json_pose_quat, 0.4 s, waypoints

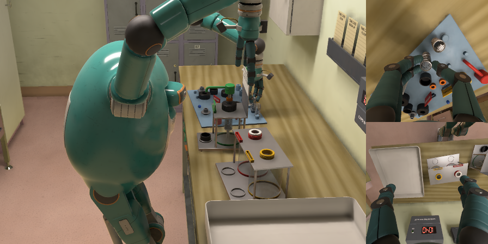R 342 -351 450, 0 0 -100, 0 100 0, 126, tips 0 -75 146, 12 74 147, -12 74 147. L 505 342 75, 1 -1 -100, -66 -75 0, 16, tips 0 17 145, 12 -15 147, -12 -17 147. Base. Camera 128 -1537 868, 3 90 -43, 100 -4 0
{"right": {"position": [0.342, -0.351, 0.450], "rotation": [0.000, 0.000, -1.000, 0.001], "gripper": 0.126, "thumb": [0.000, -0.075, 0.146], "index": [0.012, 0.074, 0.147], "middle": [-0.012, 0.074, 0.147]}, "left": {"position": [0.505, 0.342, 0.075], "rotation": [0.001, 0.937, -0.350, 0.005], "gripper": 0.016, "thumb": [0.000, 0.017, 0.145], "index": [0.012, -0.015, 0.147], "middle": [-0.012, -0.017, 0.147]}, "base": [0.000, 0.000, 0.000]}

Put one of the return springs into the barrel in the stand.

{"right": {"position": [0.342, -0.352, 0.450]}, "left": {"position": [0.464, 0.310, 0.212], "rotation": [0.001, 0.953, -0.304, 0.006], "gripper": 0.001, "thumb": [0.000, 0.009, 0.143], "index": [0.012, -0.008, 0.145], "middle": [-0.012, -0.010, 0.145]}}
